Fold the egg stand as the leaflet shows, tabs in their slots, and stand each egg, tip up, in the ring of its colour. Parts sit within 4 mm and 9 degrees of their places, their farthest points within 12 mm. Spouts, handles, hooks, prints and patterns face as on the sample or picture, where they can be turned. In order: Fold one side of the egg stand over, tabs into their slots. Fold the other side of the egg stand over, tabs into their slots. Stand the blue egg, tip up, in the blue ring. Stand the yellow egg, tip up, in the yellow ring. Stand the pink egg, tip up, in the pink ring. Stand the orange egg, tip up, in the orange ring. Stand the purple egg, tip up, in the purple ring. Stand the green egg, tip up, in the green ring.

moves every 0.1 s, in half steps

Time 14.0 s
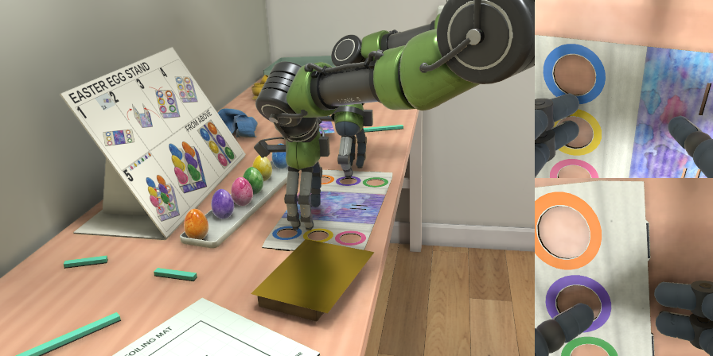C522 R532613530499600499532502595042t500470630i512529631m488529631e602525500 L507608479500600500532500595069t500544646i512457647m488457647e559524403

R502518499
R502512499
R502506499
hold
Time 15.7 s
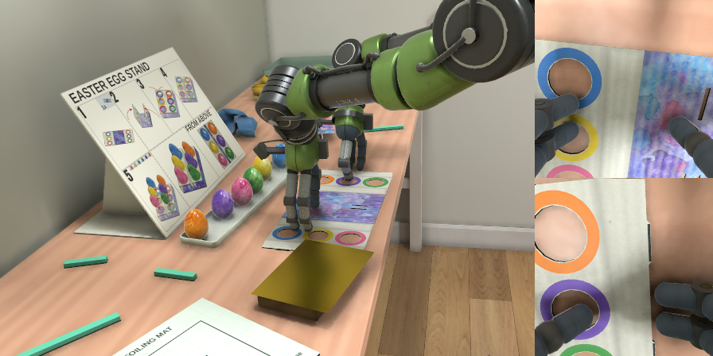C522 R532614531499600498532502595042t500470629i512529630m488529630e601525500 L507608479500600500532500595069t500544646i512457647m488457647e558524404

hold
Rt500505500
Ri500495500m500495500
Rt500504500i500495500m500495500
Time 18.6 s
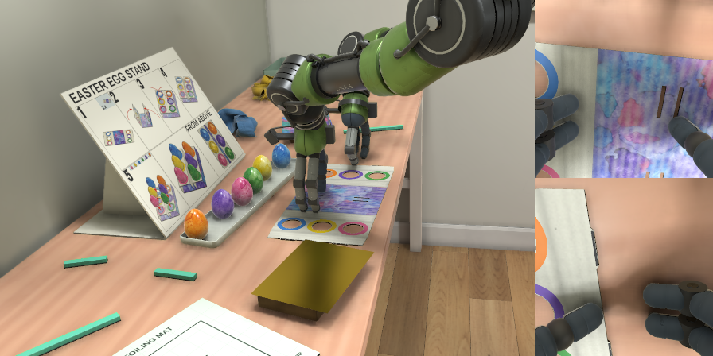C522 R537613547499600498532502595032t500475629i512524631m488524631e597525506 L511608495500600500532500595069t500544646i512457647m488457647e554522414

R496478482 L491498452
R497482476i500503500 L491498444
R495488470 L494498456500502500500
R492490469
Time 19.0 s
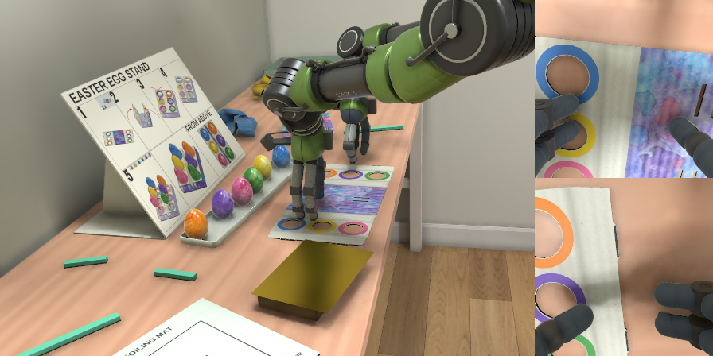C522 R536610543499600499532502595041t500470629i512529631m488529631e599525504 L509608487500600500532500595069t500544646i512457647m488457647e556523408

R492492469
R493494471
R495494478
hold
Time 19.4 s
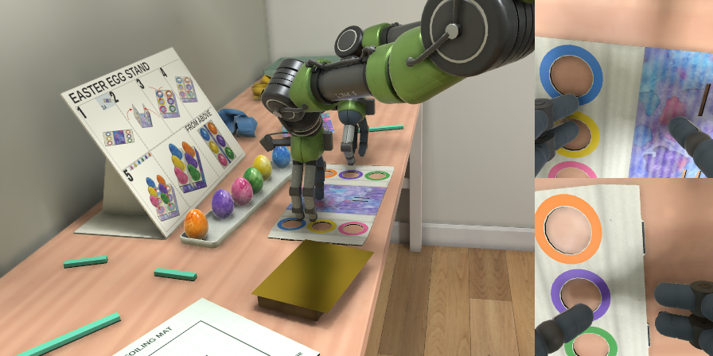C522 R534609539499600499532502595042t500470629i512529631m488529631e601525501 L509608487500600500532500595069t500544646i512457647m488457647e556523408

hold
hold
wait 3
R500500500 L501500496
hold
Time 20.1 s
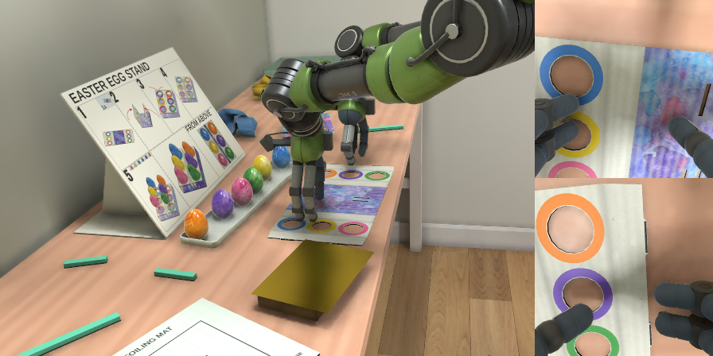C522 R534609539499600498532502595042t500470629i512529631m488529631e601525501 L509608487500600500532500595069t500544646i512457647m488457647e556523408

hold
hold
R499508498 L502500499
R499518498
R501522497 L500502500
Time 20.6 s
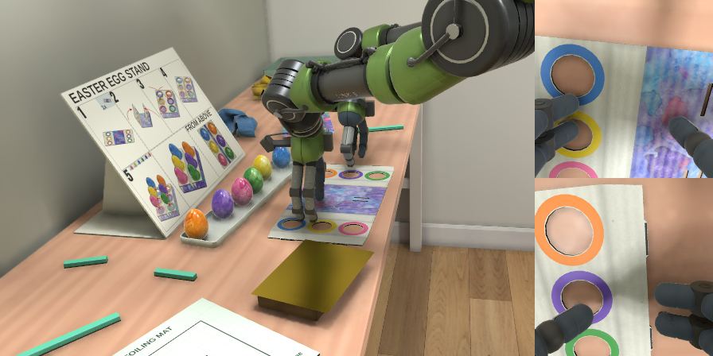C522 R534611539499600498532502595042t500470629i512529631m488529631e600525502 L509608487500600500532500595069t500544646i512457647m488457647e556523408

R502520499 L500500500
R502518499
R500516500
hold
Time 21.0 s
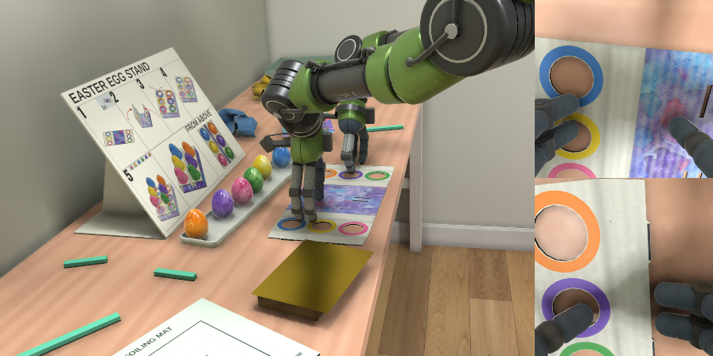C522 R534614539499600498532502595042t500470629i512529631m488529631e599525503 L509608487500600500532500595069t500544646i512457647m488457647e556523408

R501504497
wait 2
R501504497
Rt500503500i500496500m500496500
Rt500504500i500495500
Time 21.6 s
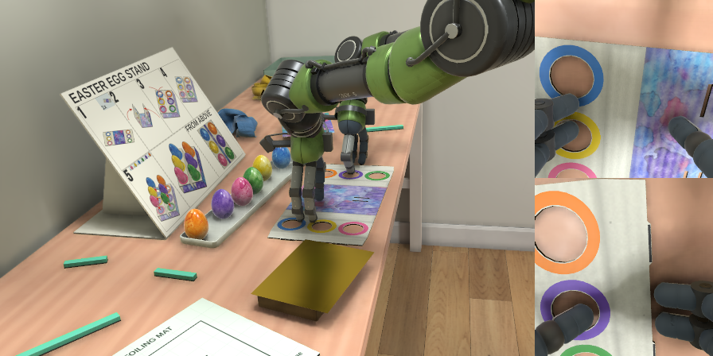C522 R534614539499600498532502595041t500471629i512528630m488528630e599525503 L509608487500600500532500595069t500544646i512457647m488457647e556523408

Rm500495500
R502504499t500504500i500495500m500495500
Rt500504501i500495501
Rt500504501m500496501
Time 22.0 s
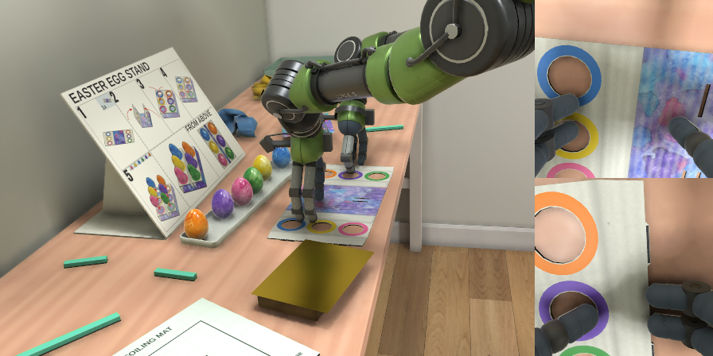C522 R534615539499600498532502595031t500475629i512522630m488523630e599525503 L509608487500600500532500595069t500544646i512457647m488457647e556523408

Rt500504501i500498500
R504504499501502497500t500501500m500499500
Rt500502499i500498499m500498499
hold
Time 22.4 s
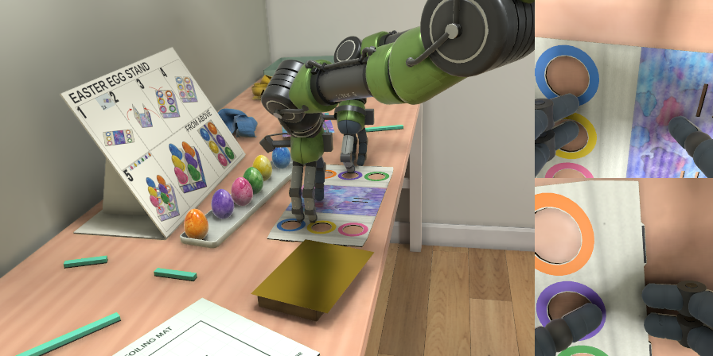C522 R534614539500600498533502595027t500476629i512521630m488521631e599525503 L509608487500600500532500595069t500544646i512457647m488457647e556523408

Rt500503499i500497499m500497499
Rt500504499
Ri500496499
Rt500505499m500496499
hold
R502498499t500506498i500495498
R501494502 L503500501
R504492511t500508497i500494498m500495498 L506498513
R508492525 L510496524
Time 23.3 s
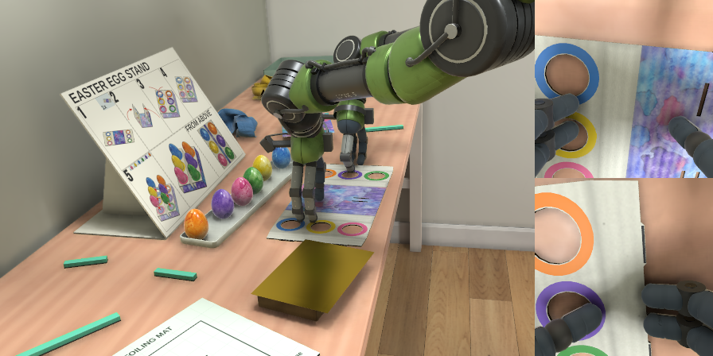C522 R534614540500600498533501595027t500476629i512520630m488520631e599525503 L510608487500600500532500595069t500544646i512457647m488457647e556523409

R512496538 L513494536
R515498541 L515494539
R512498530 L510496530
hold
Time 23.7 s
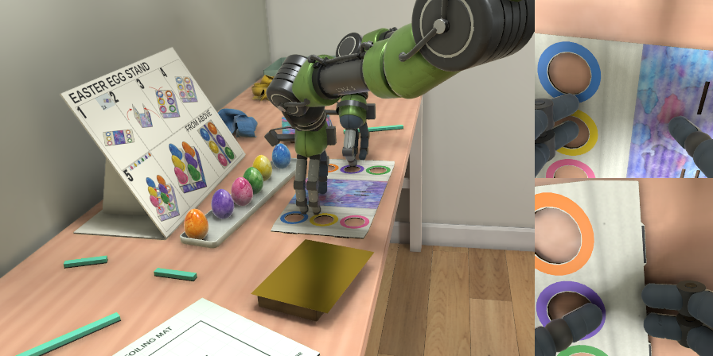C522 R536614546500600498533502594027t500476629i512520631m488521631e597525506 L512608494500600499532500595069t500544646i512457647m488457647e555522412

hold
R501498497
hold
hold
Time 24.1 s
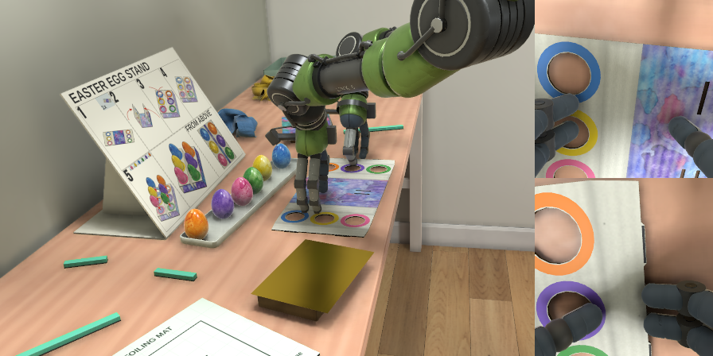C522 R536614547500600499533501594027t500476629i512520631m488521631e597525506 L512608494500600500532500595069t500544646i512457647m488457647e554522413

hold
Rt500507497 L501504497
L501508497
L499512496
R501498497502500499500 L499514496
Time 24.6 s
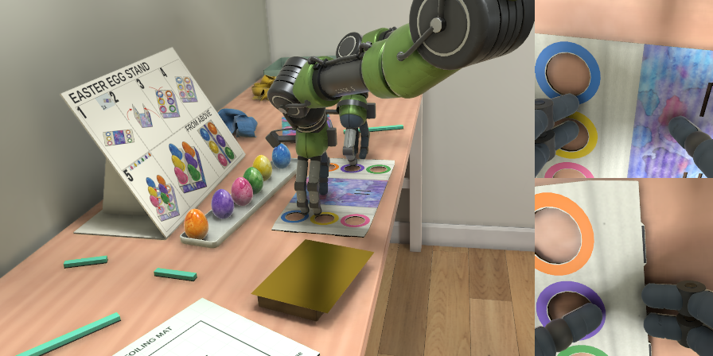C522 R536614547500600499533501594027t500476629i512520631m488521631e597525506 L512609494500600500532500595069t500544646i512457647m488457647e554522413

R499494498511500496500 L499514496
R499486496525500492500 L501514496503502501500
R498478494536500488500
R498470492542502487500
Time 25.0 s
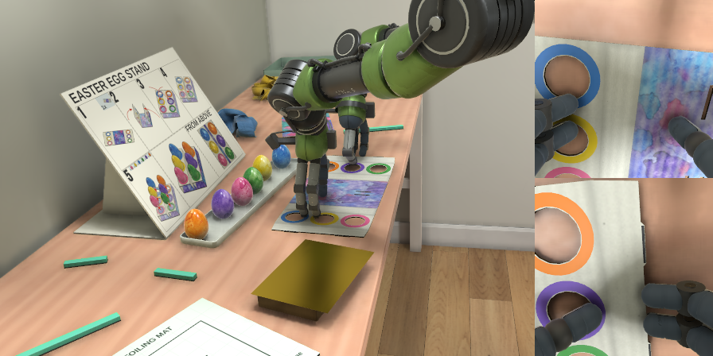C522 R536612547504599510532489594027t500476629i512520631m488520631e599525503 L511610494499600500533500595070t500544646i512457646m488457646e554522413

R496466489544502486500
R495464485544500486500
R493464483543500484500
R492464482543500484500
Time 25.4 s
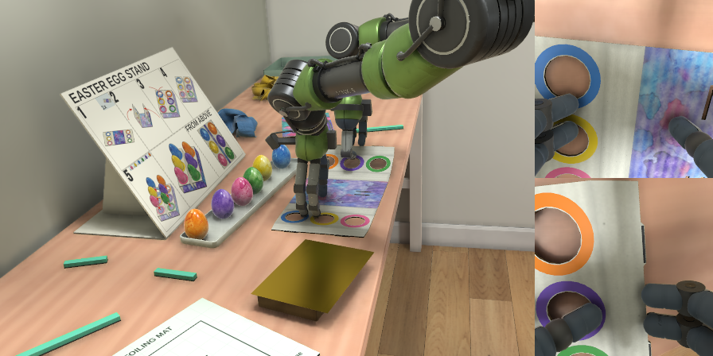C522 R536606545513592536530462587027t500476629i512520631m488520631e605525498 L511610494499600500533500594070t500544645i512457646m488457646e554522413

R491466480544500486500
R493468477544500486500
R492468473544500486500
R491470471543500484500
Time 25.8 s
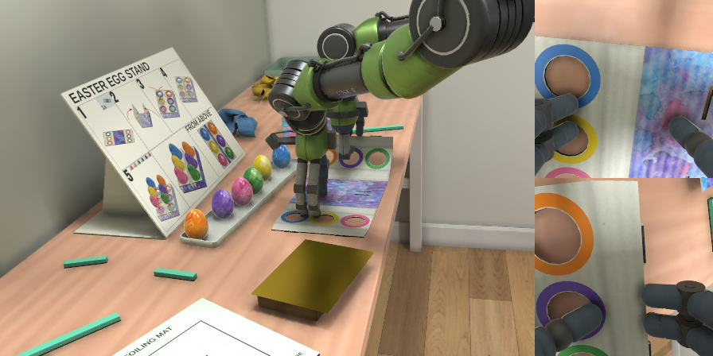C522 R534600542521578559526437573027t500476629i512520631m488520631e607525498 L511610494499600500533500595070t500544645i512457646m488457646e554522413

R490474474540500487500
R491478478534500489500 Lm500500501
R493484483525500492500
R496488487515500495500
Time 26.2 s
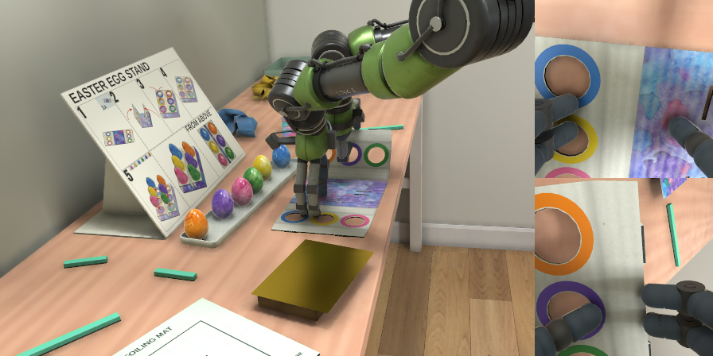C522 R533596539526561575520421558027t500476629i512520631m488520631e605525499 L511610494499600500533500595070t500544645i512457646m488457646e554522413

Li500500501
L503514495500500500500t500501500
hold
R500500500
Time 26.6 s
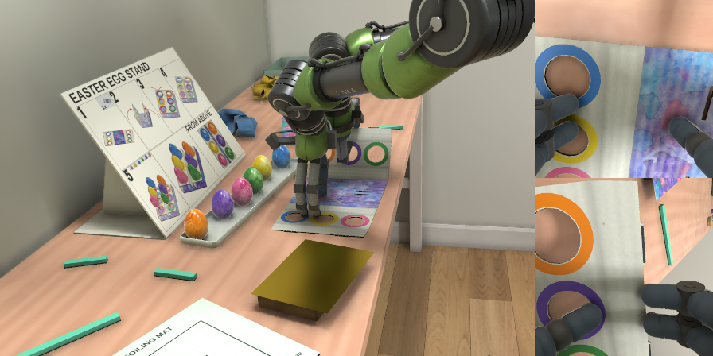C522 R533595538526559577520419555027t500476629i512520631m488520631e605525499 L511610494499600500532500595070t500544645i512457647m488457646e554522413

R501504504492500502500
R503508510483500505500
R506514519470500510500
R508520525462500514500t500505498i500496498m500497498
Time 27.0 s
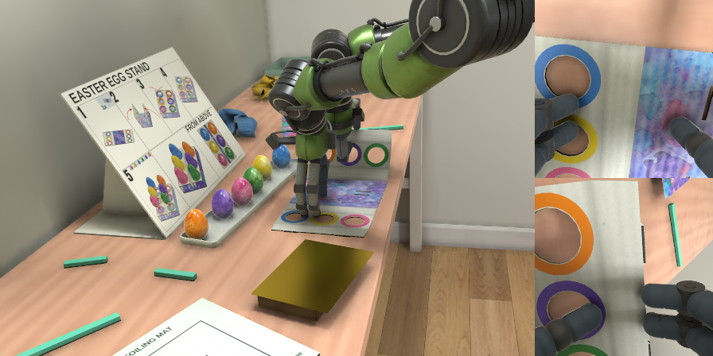C522 R533596539525566571522425562027t500476629i512520631m488520631e606525499 L511610494499600500532501595070t500544645i512457647m488457646e554522413

R509520522462500514500t500502499i500499499m500499499
R506514519468500512500t500499500i500501500m500501500
R504508511479500507500t500498500i500502500m500502500
R502502506489500504500t500496500i500504500m500504500
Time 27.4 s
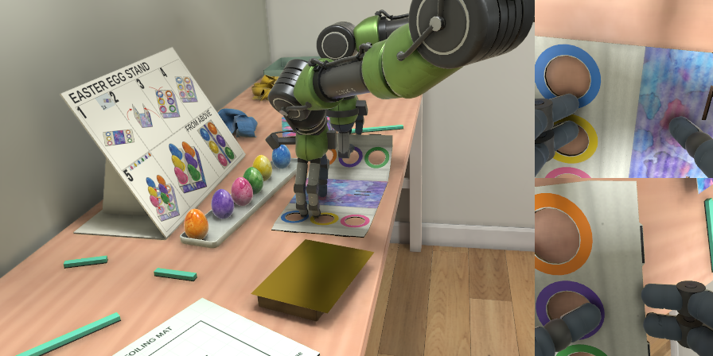C522 R534600542519580556526440576029t500475629i512521630m488521630e608525497 L511610494499600500532501595070t500544645i512457647m488457646e554522413

R501500502492500502500t500495500i500505500m500505500
R503502501490502503500t500494500i500509500m500509500 Lt500500501
R510504505479502507500
R517508507468500510500t500505500i500495500m500495500 Lm500499501
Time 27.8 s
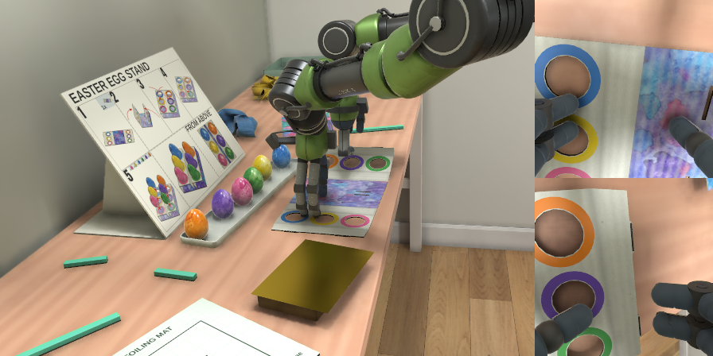C522 R535600543518584551528446580042t500469629i512528631m488528631e608525497 L511610494499600500532500595070t500544646i512457647m488457647e554522413

R523508512461500515500t500511500i500495500m500495500
R525508511457500516500
R527506512457500516500t500505500i500495500m500495500
R528504510457500516500t500500499i500498500m500498500 Lt500501500
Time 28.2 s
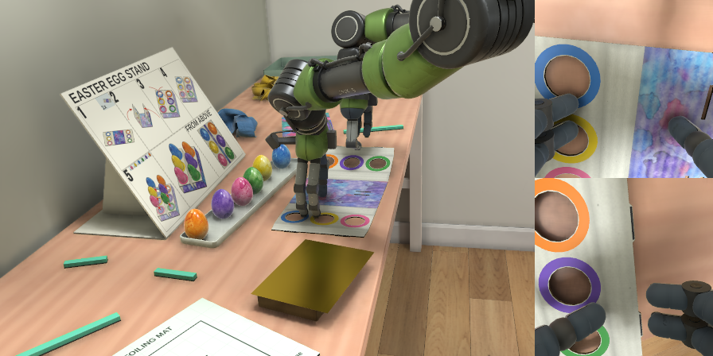C522 R539602544510596528532471590027t500479629i512523631m488523631e608525496 L511610494499600500532500595070t500544646i512457647m488457647e554522413

R528502510456500514500t500503498i500496499m500496499
R526504509456500514500t500501500i500499500m500499500
R518512505458500513500t500504499i500497499m500498499
R513522500460500513500t500499501i500499500m500499500
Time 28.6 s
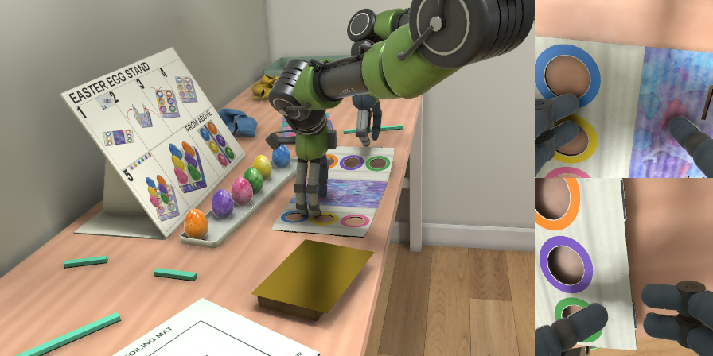C522 R543603545501600501533498594023t500481628i512520630m488520630e604525498 L511610494499600500532500595070t500544646i512457647m488457647e554522413

R506530498464500511500t500501500i500498500m500498500 Lt500501500
R501532496468500510500t500498501i500500501
R499522496479500507500t500499501m500499501
hold
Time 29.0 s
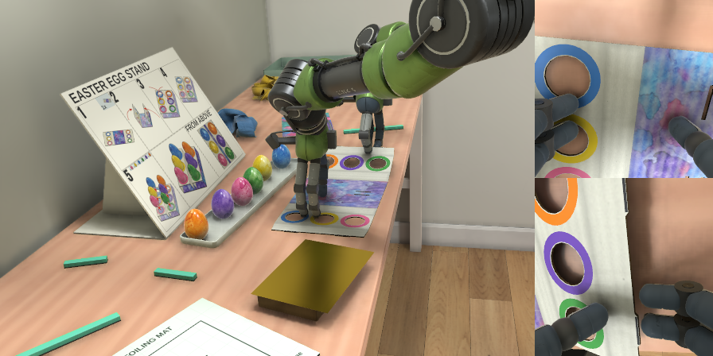C522 R544608544494598482533519593022t500480629i512519631m488519630e599525505 L511610494499600500532501595070t500544646i512457647m488457647e554522413

R499502498
Lt500501500
R499500498500500500500
R499502498
R496512493506500498500
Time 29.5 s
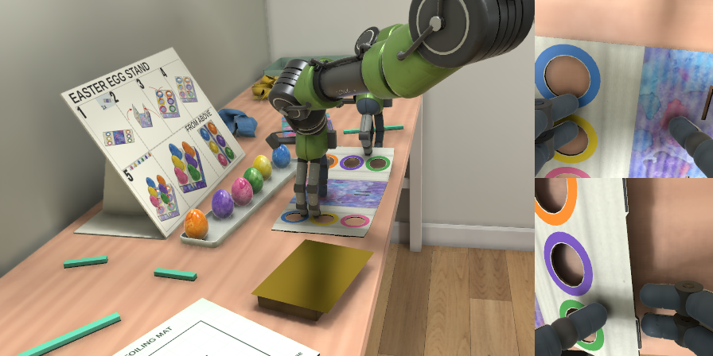C522 R543609544494598481532520592022t500480629i512519631m488519631e598525506 L511610494499600500532501595070t500544645i512457647m488457647e554522413

R492522488515498495500 Li500500499
R491524486529498491500
R493520490538500488500m500500499
R494512489544500486500i500499499 Lt500502500i500500501
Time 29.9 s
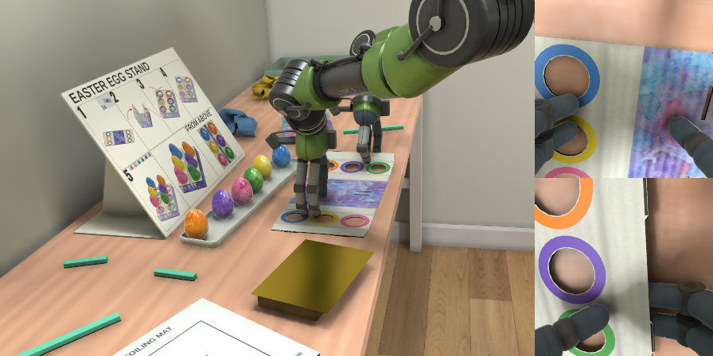C522 R542612543499600497533503595023t500482628i512521632m488521632e601525502 L511610494499600500532500595070t500544645i512457646m488457647e554522413

R496508489546500485500 Li500500501
R495502485544500486500t500497502i500497498m500497498
R495500483540500487500 Lm500500501
R494496481530500490500t500496503i500496498m500496498
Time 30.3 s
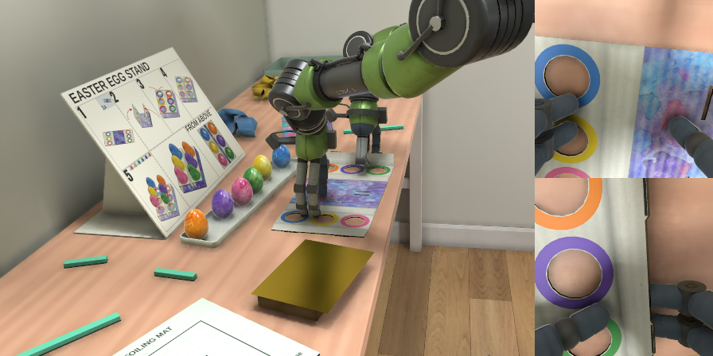C522 R542613542508597522532477592022t500482629i512521631m488521631e606525496 L511610494499600500532501595070t500544645i512457647m488457647e554522413

R493496479519500494500t500494502i500498498m500498498
R493496479506500498500t500494502
R493498479492500502500t500494502i500499499m500499499
R494500481481500506500t500495501
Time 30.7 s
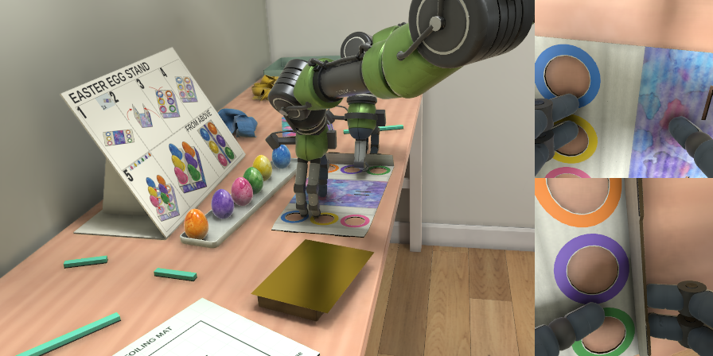C522 R541612539508597524531475591026t500477630i512521630m488521630e609525495 L511610494499600500532501595070t500544645i512457647m488457647e554522413

R494500481471500509500
R493500479468500510500
R493498479466500511500t500501500
R493500479469500510500t500503499
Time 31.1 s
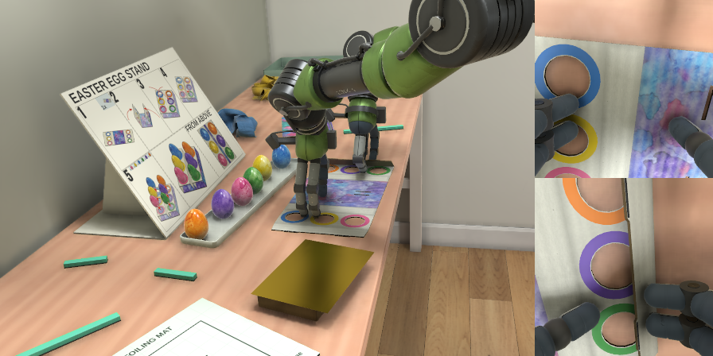C522 R540612535502600506532494594030t500475630i512522630m488522630e606525497 L511610494499600500532501595070t500544645i512457647m488457647e554522413

R494502481475500508500
R495506483483500505500
R496508487489500504500m500498500
R497506490i500498500
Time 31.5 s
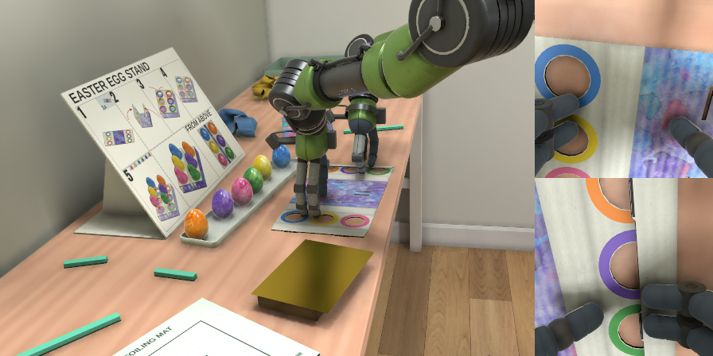C522 R539613533499600496532504595026t500477629i512520630m488520630e604525498 L511610494499600500532501595070t500544645i512457647m488457647e554522413

Rm500499501 Lt500502501i500499500
Ri500499501
Ri500500501
Ri500501501m500500501
Ri500502501
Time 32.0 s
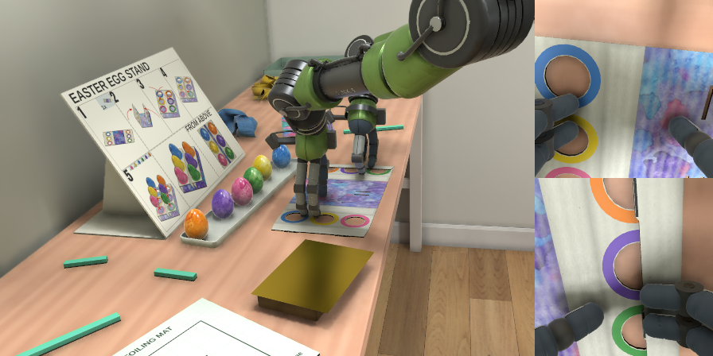C522 R538613532499600495532505595026t500477629i512520630m488520630e604525498 L511610494499600500532500595070t500544646i512457646m488457647e554522413

hold
Rm500501501 Lt500502500
Ri500502501
Ri500503501
hold
Rm500502501
hold
R500500500
R502496506
R505490509t500496500i500506501m500507501 Lt500502500i500498501
R509482516494500502500t500491500i500513500m500514500
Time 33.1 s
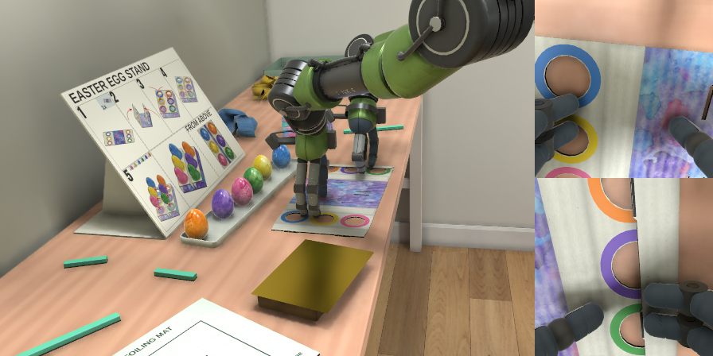C522 R539612533499600495532505595028t500477629i512523631m488522631e604525498 L511610494499600500532500595070t500544646i512457647m488457647e554522413

R514476519490500503500t500491500i500514500m500515500
R514478519487500504500i500507499m500512499 Li500498500m500499500
R512484513487500506500i500500499m500502500
R511490507489500504500m500497500
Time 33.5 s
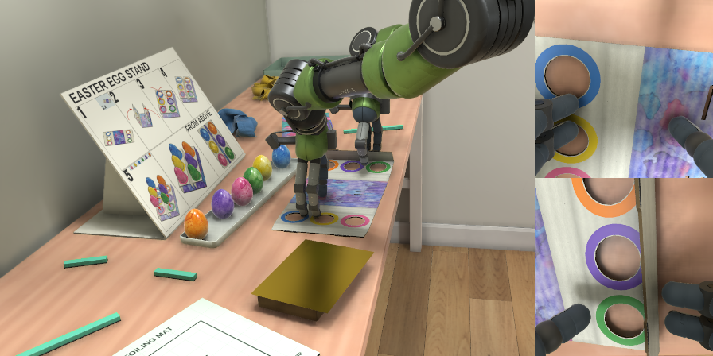C522 R541609536496599489532512594049t500468630i512533631m488536631e603525499 L511610494499600500532500595070t500544646i512457646m488457646e554522413

R512492505489500504500 Lt500502500
R511492503489500504500m500497500
R511494503489500504500
R507496502 Li500498501
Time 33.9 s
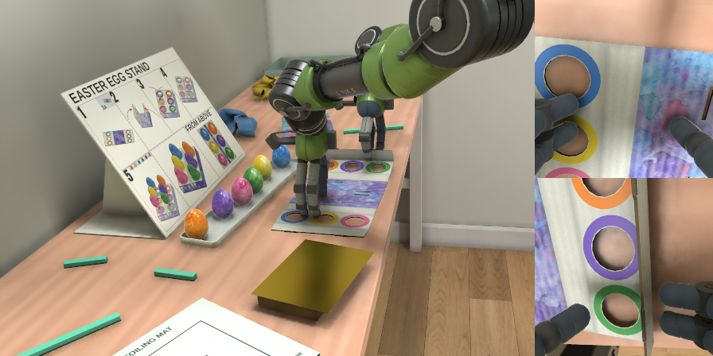C522 R543607536494598482532519593047t500468630i512532630m488532631e602525500 L511610494499600500532500595070t500544645i512457646m488457646e554522413

Lm500500501
R500498500
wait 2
R503500497502500499500t500491510i500508511m500508510
R506502494504500499500t500493510i500506510m500506509
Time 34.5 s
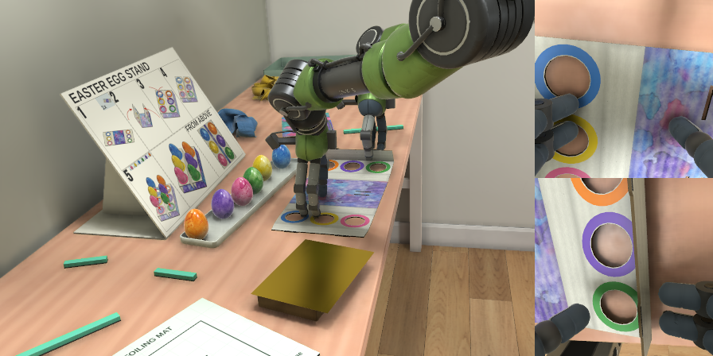C522 R543607537493598481532520593050t500466631i512533632m488533633e602525500 L511610494499600500532500595070t500544645i512457646m488457646e554522413

R507502489506500498500 Lm500500501
R509502489506500498500t500497504i500503504m500503504
R510502484508500498500
R511502482508500498500
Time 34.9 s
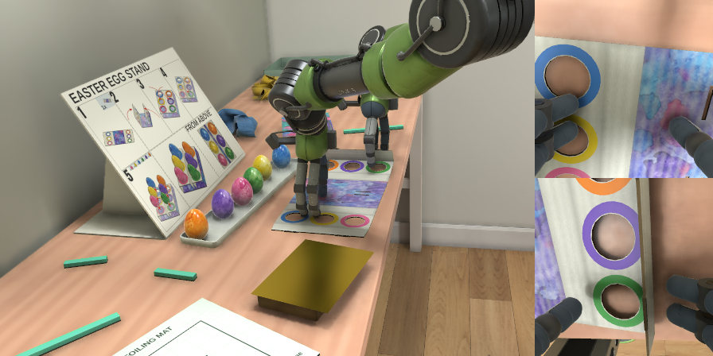C522 R545608535495599484532517593064t500459640i512540642m488540641e604525498 L511610494499600500532501595070t500544645i512457646m488457646e554522413

R506500479
R502498479504500499500
R496490482
R495482485 Li500497501
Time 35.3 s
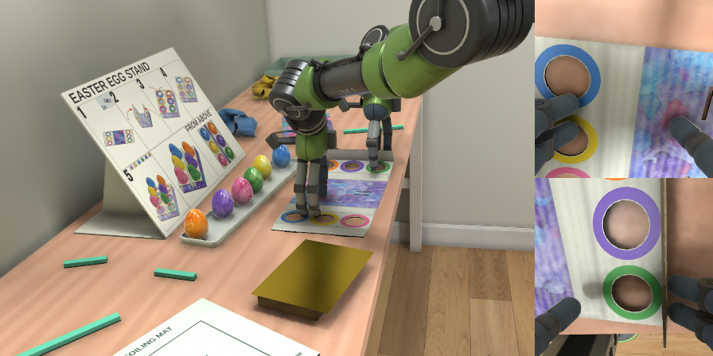C522 R546607532496599487532514594065t500459641i512541642m488541642e607525495 L511610494499600500532501595070t500544645i512457647m488457646e554522413

R496476487
R496474487
R495476485 Lm500500501
R494476481i500498499
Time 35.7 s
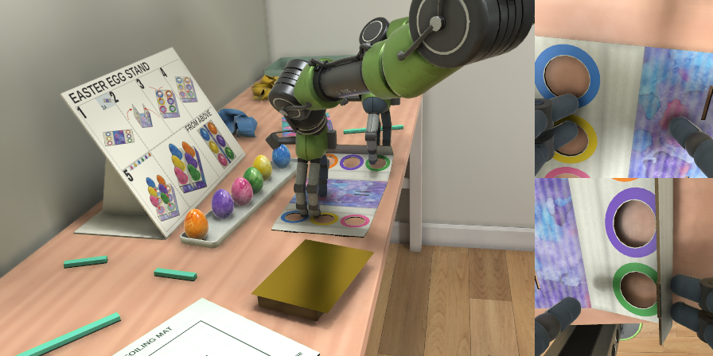C522 R545603530496599487532514594067t500459641i512542642m488542642e609525493 L511610494499600500532501595070t500544645i512457647m488457647e554522413

R493476477i500497499m500497499
R491478471
R490480468i500495500m500495500
R488482464i500494500m500494500
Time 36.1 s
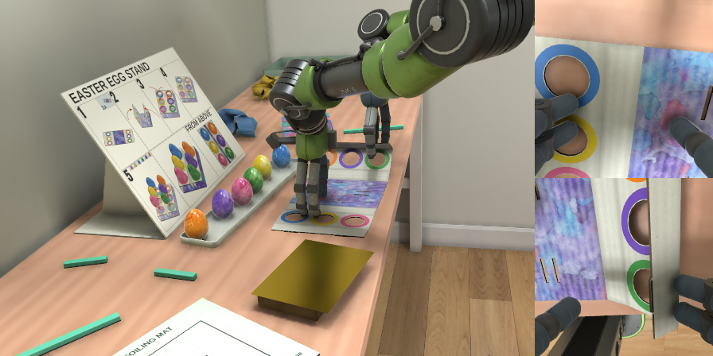C522 R544599526496599488532513594069t500459641i512545641m488545641e611524491 L511610494499600500532501595070t500544645i512457647m488456647e554522413

R487488458i500492500m500493500
R485494454i500491500m500491500
R486506456i500491500m500491500 Li500498500m500501501
R488514464i500493500m500493500
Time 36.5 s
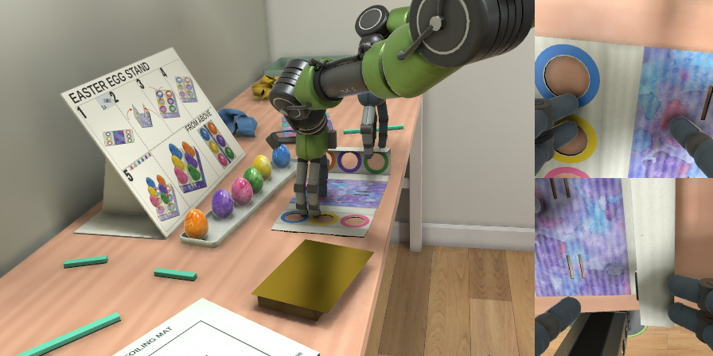C522 R541597519496599488532513594064t500459641i512539641m488539641e614524490 L511610494499600500532501595070t500544645i512457647m488457647e554522413

R492524473
R493528479i500499501m500499501
R494524481m500502501
R493510479i500503501m500503501
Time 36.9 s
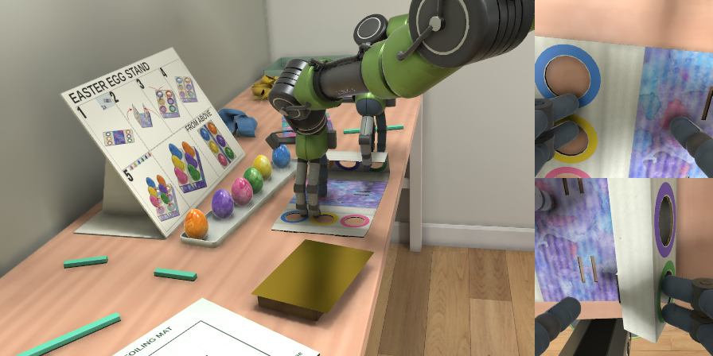C522 R540600515496599487532513594060t500459641i512536642m488536642e615524490 L511610494499600499532501595071t500545645i512457647m488457647e554522413

R493500477i500503501m500503501 Lt500501501
R492496475i500504501m500504501
R493496477i500503500
R493500477i500502500m500502500 Lt500501500
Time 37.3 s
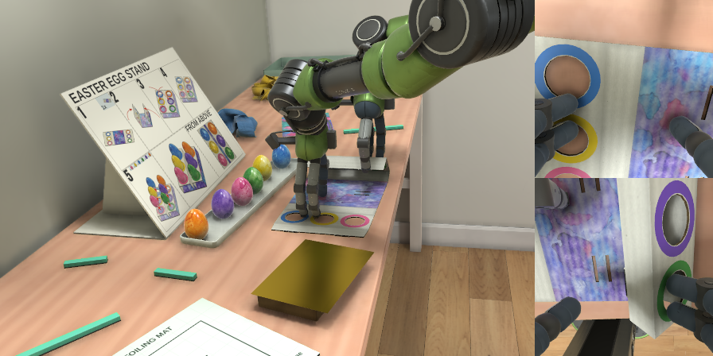C522 R539600511496599487532514594065t500459641i512540643m488540643e617524490 L511610494499600500532500595071t500545646i512456647m488457647e554522413

R491502480
R493502479 Lt500500499i500499500
R493504479m500499499 Lt500500499
R493506479i500499499 Lt500500501
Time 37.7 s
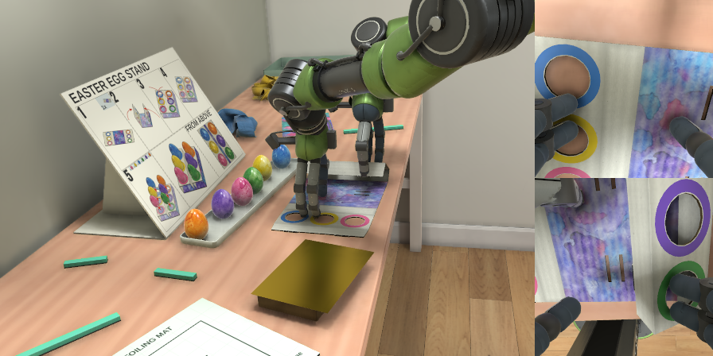C522 R538600508496599487532513594067t500459641i512542642m488542642e618524491 L511610494499600499532501595071t500545645i512456647m488457647e554522413

R494508481i500498499m500498499 Lt500500501m500501500
R495508483
R496506489m500497500 Li500501500
R498504492i500498500
